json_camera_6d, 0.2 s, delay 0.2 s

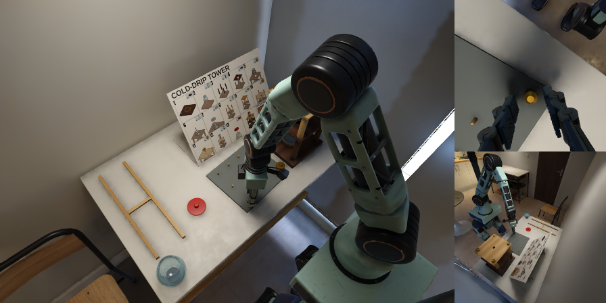R 80 149 969, -1 60 80, 1 80 -60, 38. Base. Camera 914, 1 -60 -80
{"arm": {"position": [0.080, 0.149, 0.969], "rotation": [1.000, -0.003, 0.017, 0.012, 0.799, -0.601], "gripper": 0.038}, "base": [0.000, 0.000, 0.000]}

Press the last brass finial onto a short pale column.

{"arm": {"position": [0.081, 0.161, 0.985], "rotation": [1.000, -0.002, 0.019, 0.013, 0.800, -0.600], "gripper": 0.038}, "base": [0.000, 0.000, -0.001]}
